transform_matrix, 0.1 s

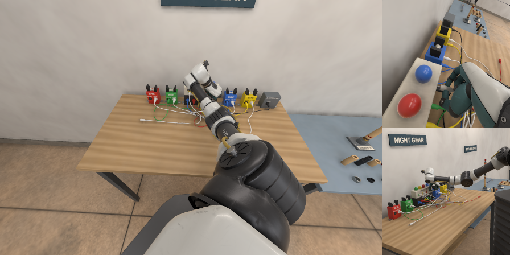R 378 -713 100, 23 -22 -95, -88 -46 -10, 2, tips 17 34 106, 19 56 107, 7 45 62, -10 43 56, -22 42 50. Base. Head -51 49. Camera 49 -67 627, 40 -51 -76, -78 -62 1
matrix: 0.415 -0.881 0.227 0.378 -0.860 -0.461 -0.218 -0.713 0.297 -0.105 -0.949 0.100; gripper: 0.002; thumb: 0.017 0.034 0.106; index: 0.019 0.056 0.107; middle: 0.007 0.045 0.062; ring: -0.010 0.043 0.056; little: -0.022 0.042 0.050
base: 0.000 0.000 0.000
head: -0.898 0.849

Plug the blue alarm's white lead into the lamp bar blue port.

matrix: 0.415 -0.881 0.229 0.379 -0.859 -0.462 -0.220 -0.714 0.300 -0.105 -0.948 0.100; gripper: 0.000; thumb: 0.017 0.037 0.104; index: 0.020 0.050 0.103; middle: 0.007 0.044 0.063
